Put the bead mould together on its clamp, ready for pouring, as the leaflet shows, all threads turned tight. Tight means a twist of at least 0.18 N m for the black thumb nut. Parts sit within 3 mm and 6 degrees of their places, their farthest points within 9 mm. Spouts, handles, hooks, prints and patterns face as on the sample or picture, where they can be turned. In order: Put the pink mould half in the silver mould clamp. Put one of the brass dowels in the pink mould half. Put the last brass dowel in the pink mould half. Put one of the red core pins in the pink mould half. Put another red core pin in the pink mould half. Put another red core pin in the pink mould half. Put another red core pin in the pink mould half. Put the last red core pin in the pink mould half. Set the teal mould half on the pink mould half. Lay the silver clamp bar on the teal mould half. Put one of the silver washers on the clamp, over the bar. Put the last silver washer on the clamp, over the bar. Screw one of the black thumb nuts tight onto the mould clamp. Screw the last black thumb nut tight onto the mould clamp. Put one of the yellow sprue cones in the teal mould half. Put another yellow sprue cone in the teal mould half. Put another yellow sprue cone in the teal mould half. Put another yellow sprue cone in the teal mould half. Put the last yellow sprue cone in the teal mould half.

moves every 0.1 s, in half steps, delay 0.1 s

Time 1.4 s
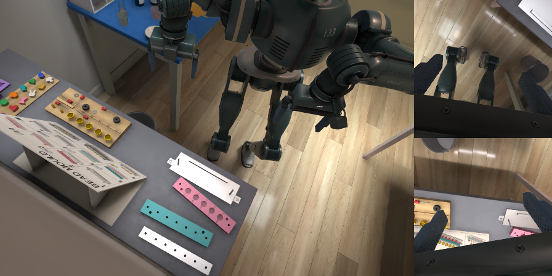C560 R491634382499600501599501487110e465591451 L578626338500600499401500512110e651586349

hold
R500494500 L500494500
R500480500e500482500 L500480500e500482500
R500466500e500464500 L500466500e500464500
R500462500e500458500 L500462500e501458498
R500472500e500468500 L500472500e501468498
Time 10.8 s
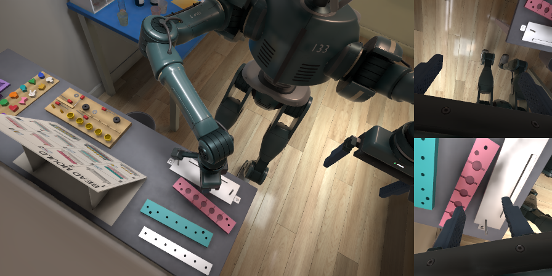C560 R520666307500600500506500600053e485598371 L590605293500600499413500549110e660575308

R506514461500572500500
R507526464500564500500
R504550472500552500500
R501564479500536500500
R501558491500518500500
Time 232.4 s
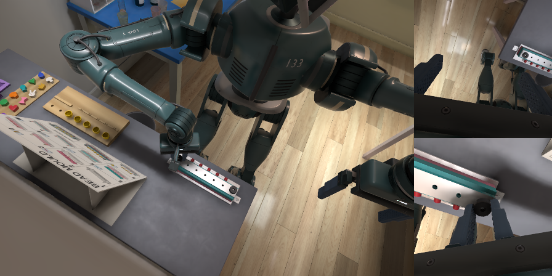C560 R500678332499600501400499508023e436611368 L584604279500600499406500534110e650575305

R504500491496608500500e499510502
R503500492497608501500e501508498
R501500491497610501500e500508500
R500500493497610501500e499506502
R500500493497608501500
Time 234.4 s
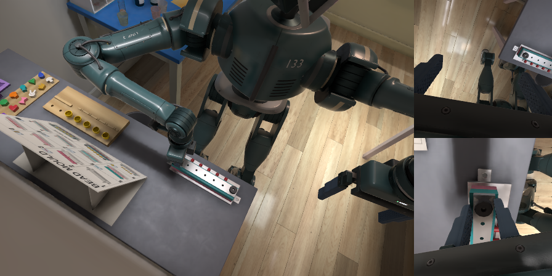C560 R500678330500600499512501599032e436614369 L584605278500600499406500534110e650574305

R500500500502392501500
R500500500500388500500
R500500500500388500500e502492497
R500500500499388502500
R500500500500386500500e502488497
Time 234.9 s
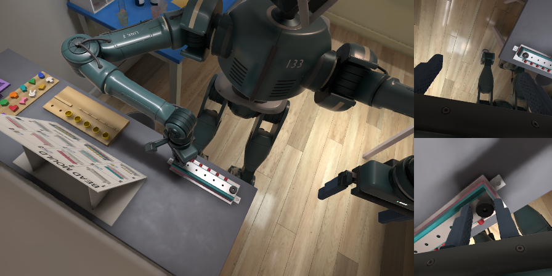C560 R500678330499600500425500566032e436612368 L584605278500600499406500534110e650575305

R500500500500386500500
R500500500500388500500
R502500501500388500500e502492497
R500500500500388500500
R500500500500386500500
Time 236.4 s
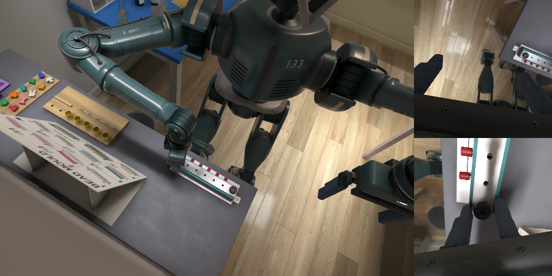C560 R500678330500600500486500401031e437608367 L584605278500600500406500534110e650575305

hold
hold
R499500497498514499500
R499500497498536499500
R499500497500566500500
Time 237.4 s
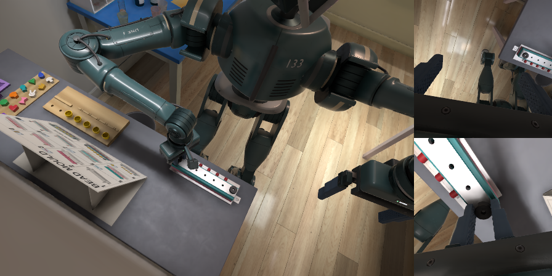C560 R500678330499600500412499452023e436610368 L584604278500600499406500534110e650574305

R502500501500602500500e500506500
R503500502499584497500
R504500500499556497500
R504500500501528498500
hold
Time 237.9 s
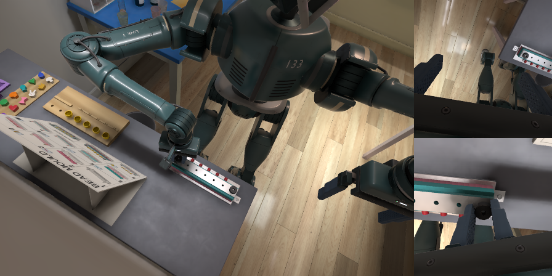C560 R500678330499600499402499521023e436611368 L584605278500600500406500534110e650575305

hold
R506500502498532499500
R506500502498556499500
R506500502501546498500
hold
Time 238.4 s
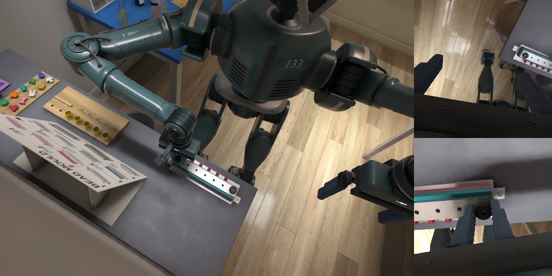C560 R499678330498600499410499543023e436612368 L584605278500600499406500534110e650575305

hold
hold
R506500502499504497512
hold
R504500500
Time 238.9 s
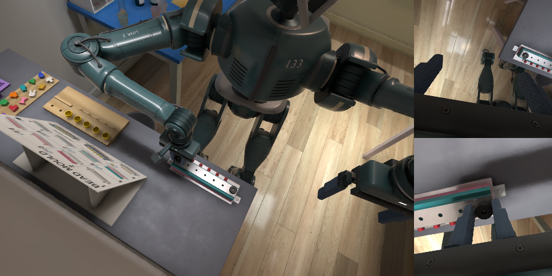C560 R500678330499600499412500547035e436612369 L584605278500600499406500534110e650575305

hold
hold
hold
R496482502
R487466506500502500500e494476513
R458466518500510500500
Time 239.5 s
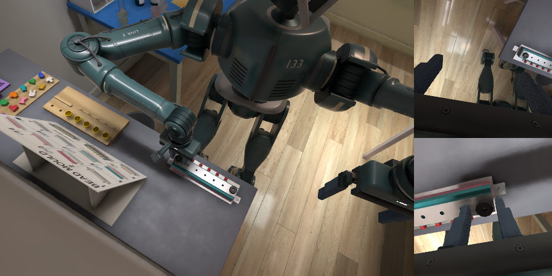C560 R499674331500600499412500548035e435610370 L584605278500600500406500534110e650574305

R426478531500520500500
R404488538500524500500
R396496543502526501500
R395500544502526501500
R395500544500526500500
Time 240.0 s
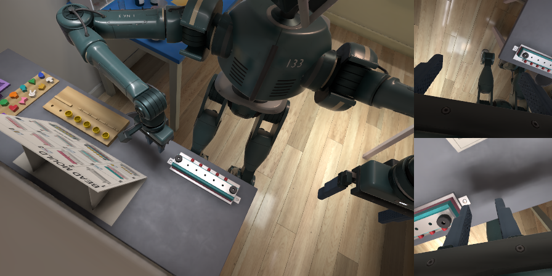C560 R476671340500600500424500565035e428608397 L584605278500600500406500534110e650574305

R394500543500526500500
R394500543502528501500
R394500543502528501500
R395500544500526500500
R395500544500526500500
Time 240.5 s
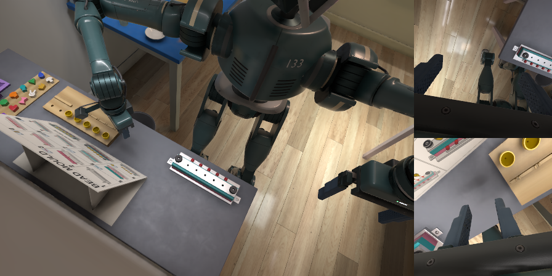C560 R448671351500600500442500582035e430608424 L584605278500600500406500534110e650574305

R396500543501526503500
R396500543501526503500e517502547
R396500543500526500500e516504539
R395498542500528500500e512504529
R396498543500528500500e509502520
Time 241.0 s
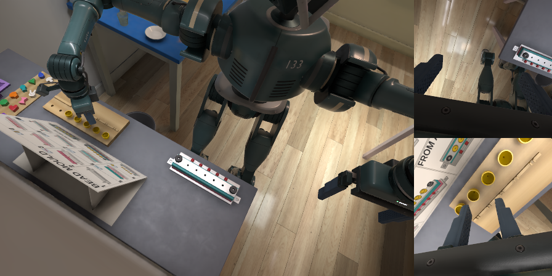C560 R421671362500600500463500593035e434608436 L584605278500600499406500534110e649575305

R400500541500526500500e507502512 Le501500498
R410504537501522503500
R439514525501514503500
R468524513502508501500
R488518504
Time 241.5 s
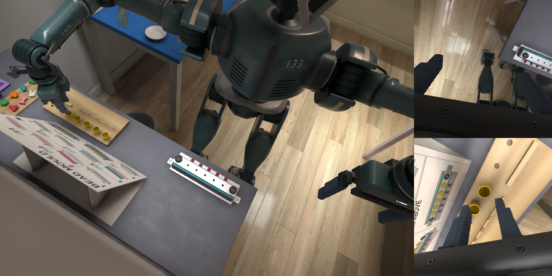C560 R402674370500600500479500598035e434608437 L584605278500600499406500534110e649575305

hold
hold
hold
R500510500
R500524500
R500536500
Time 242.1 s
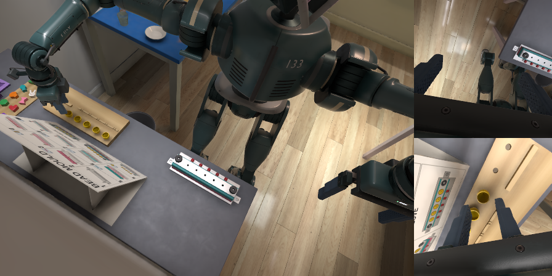C560 R402676370500600501480499598035e434608436 L584605278500600499406500534110e649575305

R500542500
R500538500
R500528500
R500514500
hold
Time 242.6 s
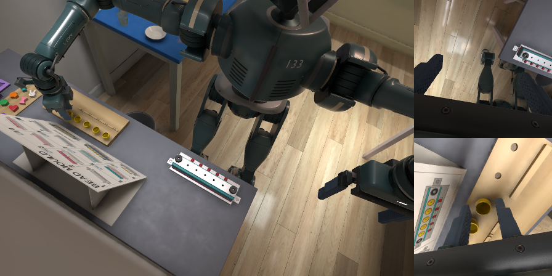C560 R402685370500600501480499598035e433608435 L584605278500600499406500534110e649575305

hold
R500500500499500502484
hold
hold
hold
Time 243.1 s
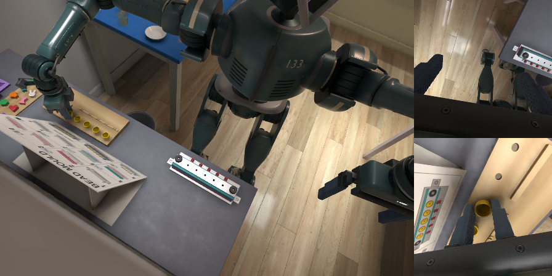C560 R402685370499600500480500598022e434608435 L584605278500600499406500534110e649575305

hold
hold
R500484500
R500466500
R500440500
R506422499
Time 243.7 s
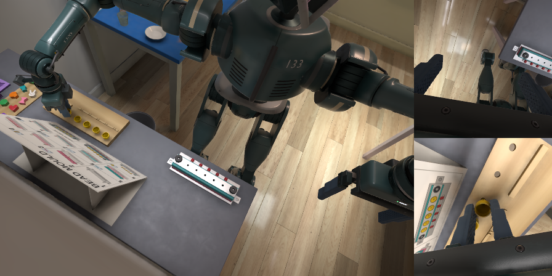C560 R401678370499600500480500598022e434608436 L584605278500600500406500534110e649575305

R528424490
R554440475501502498500
R579466463
R595488456
R600500455500502500500
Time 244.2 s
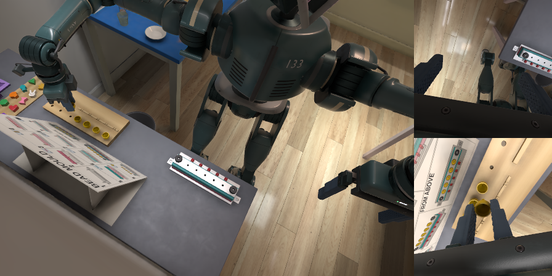C560 R417665363499600500481500598022e434608437 L584605278500600500406500534110e649575305

R600502455
R601500453
R601500453499502497500
R601502453
R601502453501502498500
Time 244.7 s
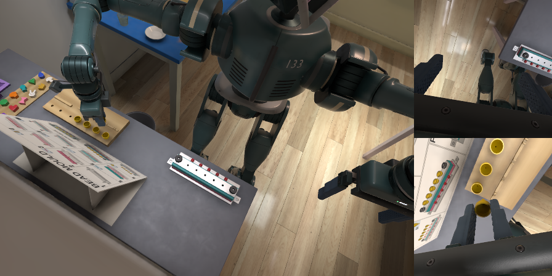C560 R443666352499600500482500598022e430608426 L584605278500600499406500534110e649575305

R601500453500502500500e481494422 Le500498500
R601500453
R601498453498502499500
R603502454501504498500
R601500453
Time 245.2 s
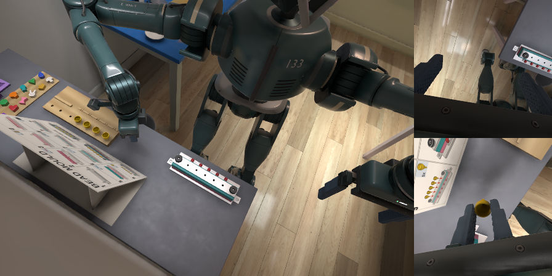C560 R469666340499600500484500599022e427607402 L584605278500600499406500534110e650575305

R603500454e515492384
R603500454498502499500
R601498453
R601500453
R601500453501502498500
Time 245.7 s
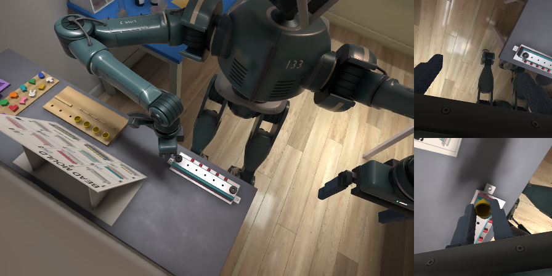C560 R496666328498600500486500599022e435606371 L584604278500600499406500534110e649575305

R602500456
R602500456498502499500
R602500456498502499500
R600498455e581492419
R596500457500502500500e581492429
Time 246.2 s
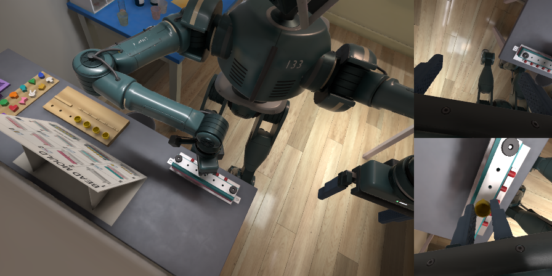C560 R522666317499600500488500599022e454606346 L584604278500600499406500534110e649575305

R587502461e578498441
R559514474e555514462
R530520486e525514483
R510516495
hold
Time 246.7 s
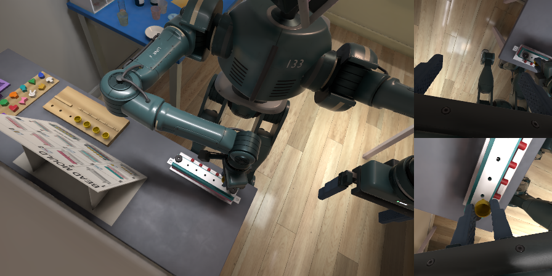C560 R536668311498600500488500599022e466608337 L584605278500600499406500534110e650575305

hold
hold
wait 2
R498508499500502500500
R498516499
R498518499
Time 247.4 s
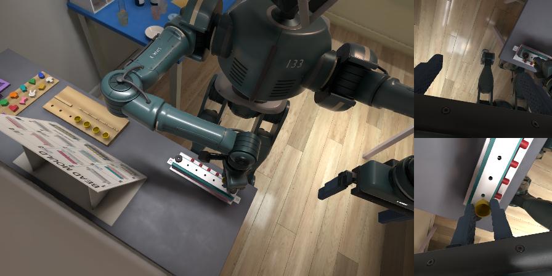C560 R536670311498600499489500599022e466609337 L584605278500600499406500534110e650575305

R500514500
R500508500
hold
hold
R500504500
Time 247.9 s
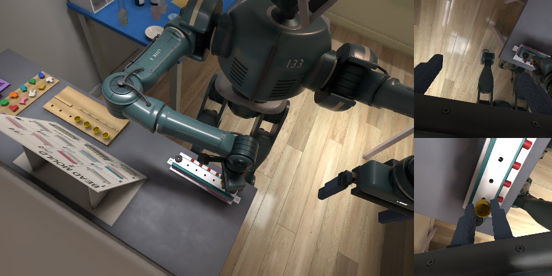C560 R536672311499600499489500599022e466610337 L584605278500600499406500534110e650575305

R500508500
R500514500
R500516500
R500516500
R500516500
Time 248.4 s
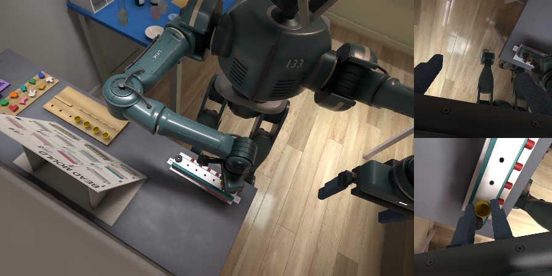C560 R536675311499600500489500599022e466611337 L584605278500600499406500534110e650575305

hold
hold
hold
R500502500500500500510
hold
hold
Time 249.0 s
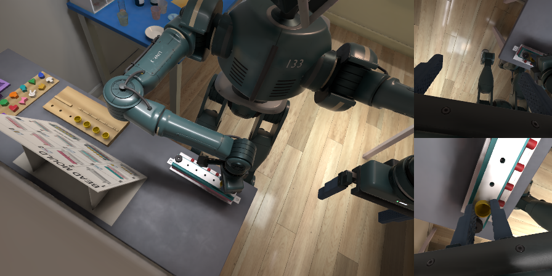C560 R536677311499600499489500599028e466612337 L584605278500600499406500534110e650575305

hold
hold
hold
R497484501
R488468504
R460466517
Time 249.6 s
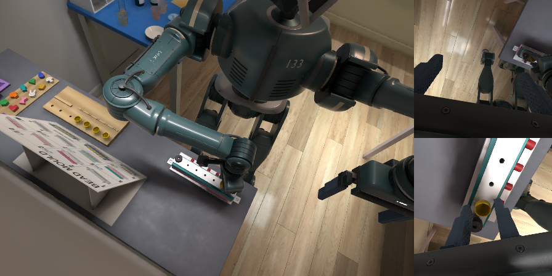C560 R535674311499600499489501599032e465610337 L584605278500600500406500534110e650575305

R430476531500498500503
R409488539
R402496542500498500500
R400500545500498500500
R400500545
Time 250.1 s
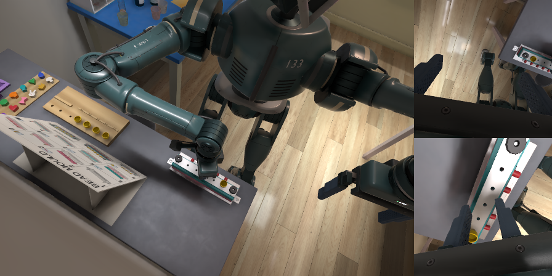C560 R513670321499600499488501599035e446608354 L584605278500600500406500534110e650575305

R398500544502498501500e431492596
R398502544502496501500e441492603
R397502546e449496610
R399500547e457500615
R400500545500498500500e467500614
